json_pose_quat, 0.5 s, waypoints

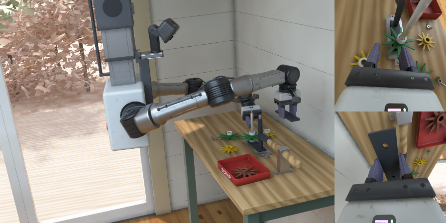R 678 -233 234, 0 0 -100, -98 -18 0, 39. L 618 60 85, 1 -88 -47, -100 -1 -1, 48. Base. Camera 112 -1828 868, 4 94 -33, 99 -7 -10
{"right": {"position": [0.678, -0.233, 0.234], "rotation": [0.001, -0.767, 0.641, 0.002], "gripper": 0.039}, "left": {"position": [0.618, 0.060, 0.085], "rotation": [0.362, 0.606, -0.605, 0.368], "gripper": 0.048}, "base": [0.000, 0.000, 0.000]}

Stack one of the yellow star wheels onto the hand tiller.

{"right": {"rotation": [0.001, -0.768, 0.641, 0.002], "gripper": 0.029}, "left": {"position": [0.683, 0.104, 0.066], "rotation": [0.362, 0.607, -0.604, 0.368]}}
